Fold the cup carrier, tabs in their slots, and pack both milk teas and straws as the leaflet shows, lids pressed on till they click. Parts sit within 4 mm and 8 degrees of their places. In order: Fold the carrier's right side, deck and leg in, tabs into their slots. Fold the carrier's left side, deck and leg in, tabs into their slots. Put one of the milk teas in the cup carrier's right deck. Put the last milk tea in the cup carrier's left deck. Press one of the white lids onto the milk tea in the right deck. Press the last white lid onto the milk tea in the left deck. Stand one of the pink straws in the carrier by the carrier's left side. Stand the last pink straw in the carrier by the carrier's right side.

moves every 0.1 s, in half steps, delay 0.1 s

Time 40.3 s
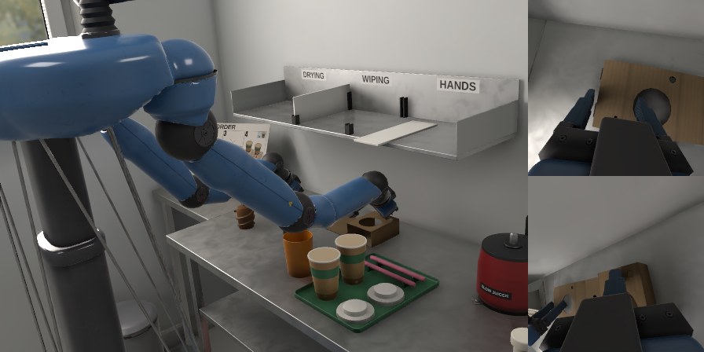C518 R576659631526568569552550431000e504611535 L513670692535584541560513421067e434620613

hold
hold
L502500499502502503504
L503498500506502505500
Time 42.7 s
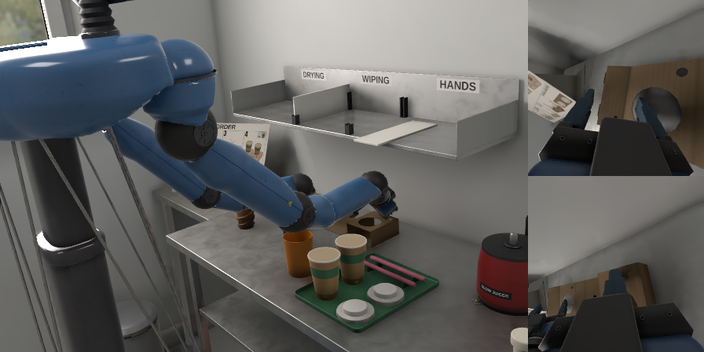C518 R576659631526568569552550431000e504611535 L515664690502553585538578450076e445617603

L526474485488500491484
L512460499482500486500
L494460512477500483466
L484464522471502479500
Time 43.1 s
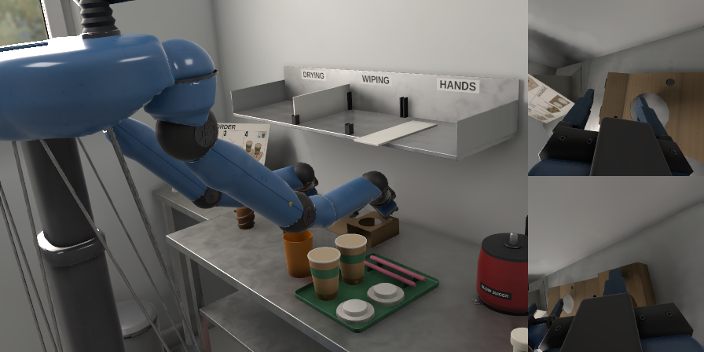C518 R576659631525568569552551431000e504611535 L518658688507561579543570443076e445617603

L479474528472502476500
L477486533475504474500
L477492533478506471500
L475494534479506469500
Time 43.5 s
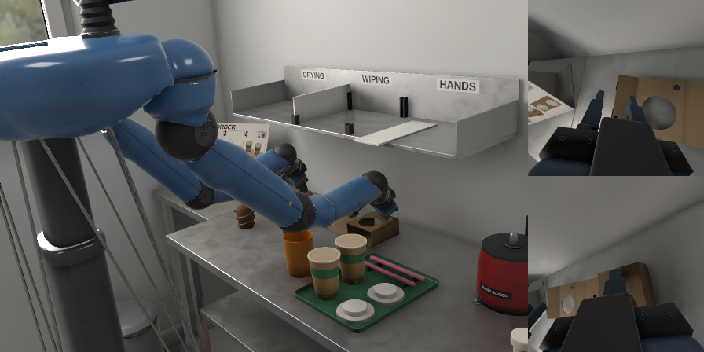C518 R576659631526568569552550431000e504611535 L513653695524573564554545428042e436620609

L474498532475504471500
L475500534473502475500
L479508531470500480500
L481522527468498487500
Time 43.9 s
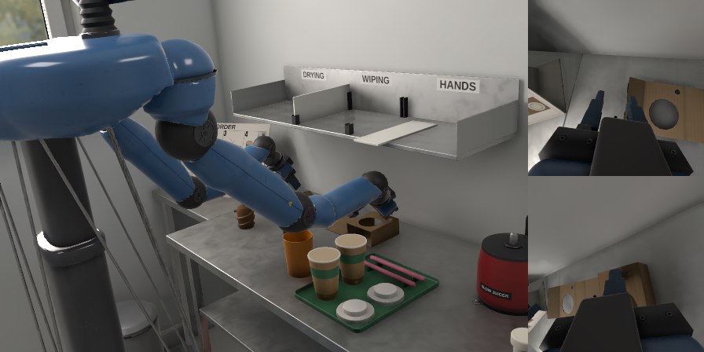C518 R576659631526568569552550431000e504611535 L507653702539579548559518421042e431620617

L484528522468498491500
L489524518474498495500
L493516510483500498500
hold
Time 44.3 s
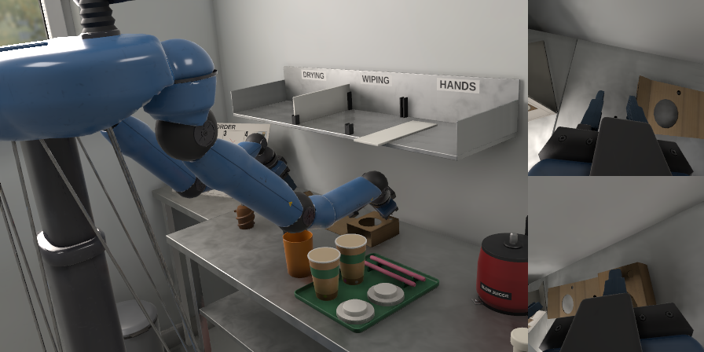C518 R576659631526568569552550431000e504611535 L505658706543584532560500420042e431615624

L500502500498500501500
hold
hold
L501516502496500505500
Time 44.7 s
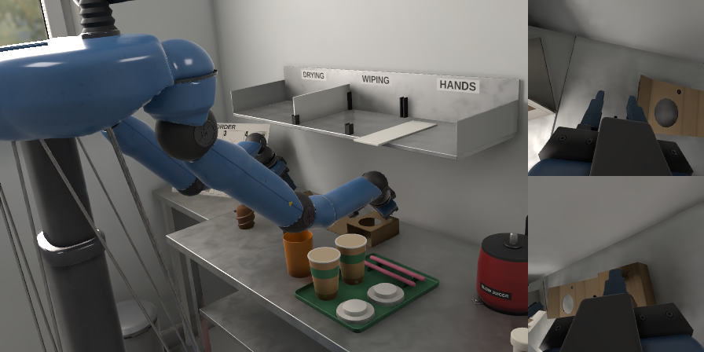C518 R576659631526568569552550431000e504611535 L505658706542585532560500420042e431614625

L504530499493500510500
L510532490491500512500
L516526481493500510500
L524510472
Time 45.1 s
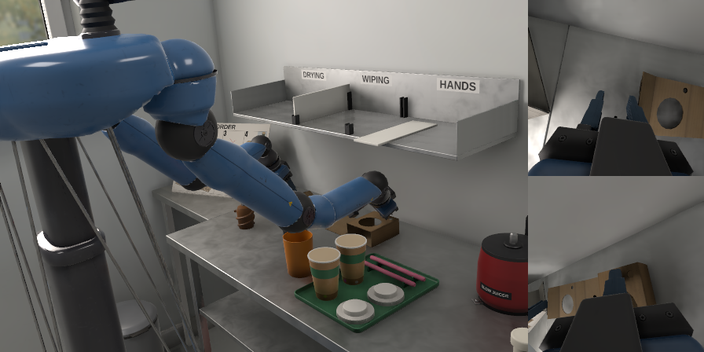C518 R576659631526568569552550431000e504611535 L507665704536589527560500420042e435611627

L529494465
L528490464502500499500
L525490466504500495500
L518492474509500488500
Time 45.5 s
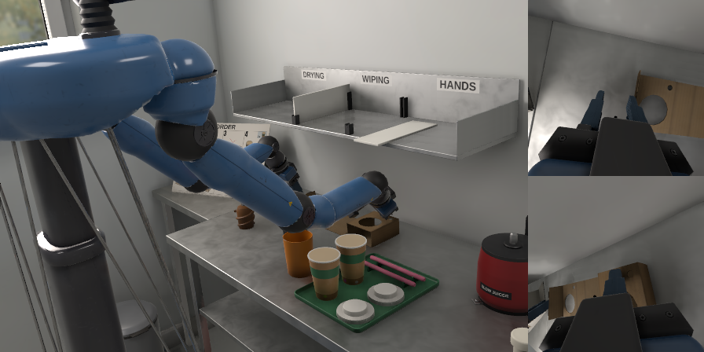C518 R576659631526568569552550431000e504611535 L512663697537589528560500420042e436613622

L514490479511500482500
L511472484505500474500
L509450488499498468500
L511440484496498465500
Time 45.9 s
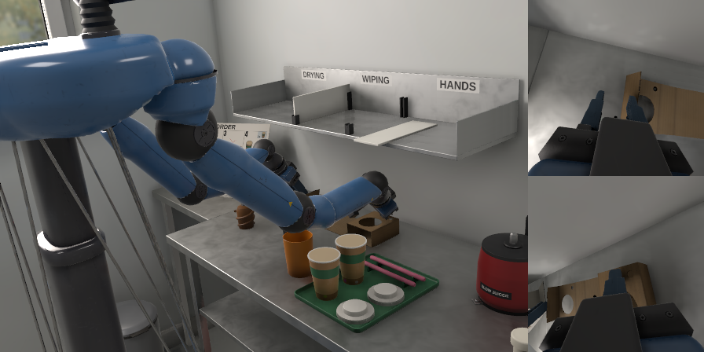C518 R576659631526568569552550431000e504611535 L514656693552579532560492421042e430620616

L517442477492498463500
L523450470481498469500
L527458467473500475500
L534464459470500477500
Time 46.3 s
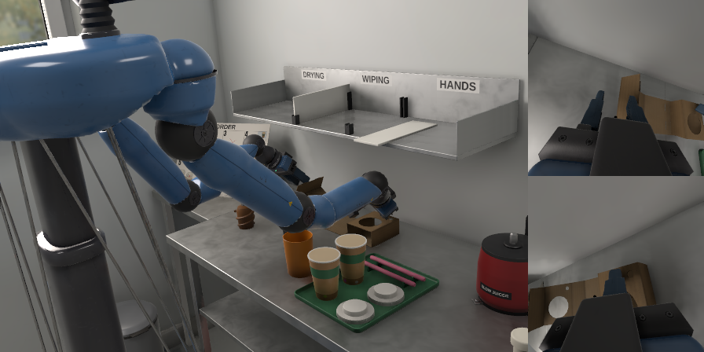C518 R576659631526568569552550431000e504611535 L519645687569569524557469424042e427622614

L538468451472500479500
L544472442476500481500
L549476435480500483500
L550482434483502488500
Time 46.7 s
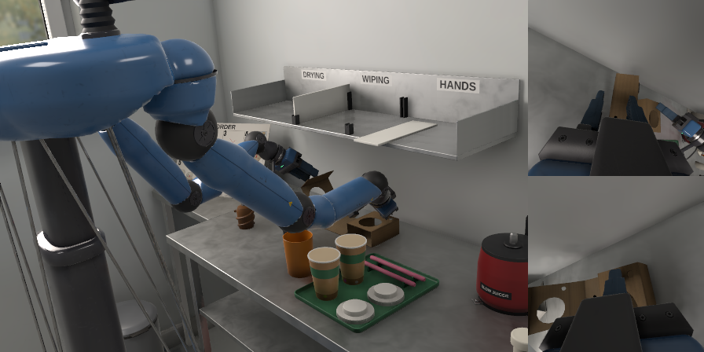C518 R576659631526568569552550431000e504611535 L528638675578561512551447432042e429623612

L550490434487502490500
L550498434490500493500
L550506434492502496500
L550516437488508501500
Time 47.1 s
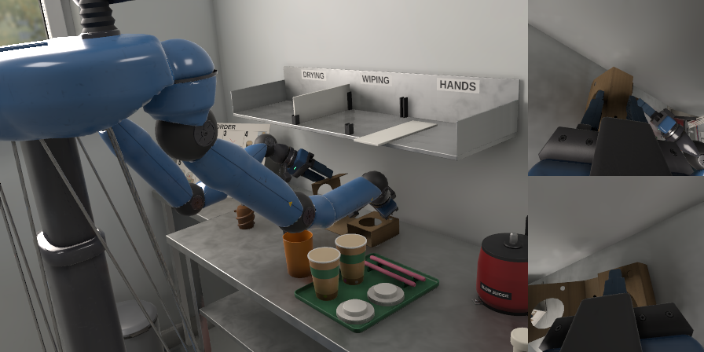C518 R576659631526568569552550431000e504611535 L539637660582557506548439437042e431624607

L551528439483514508500
L548536441481516512500
L543542445478518511500
L533542455482516509500
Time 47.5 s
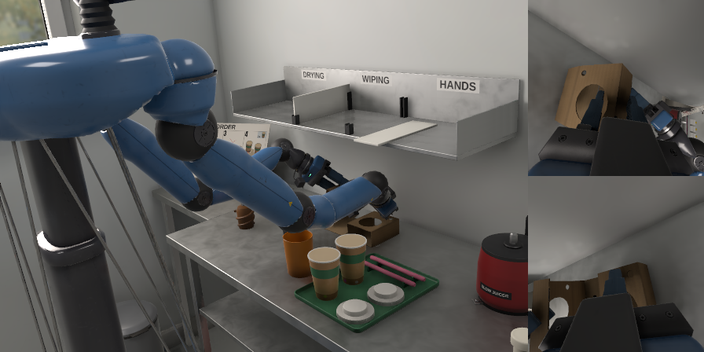C518 R576659631526568569552550431000e504611535 L550645647577562488545433440042e439619608

L523536465488510504500
L513524480493506500500
L506508495497502500497
L503502500
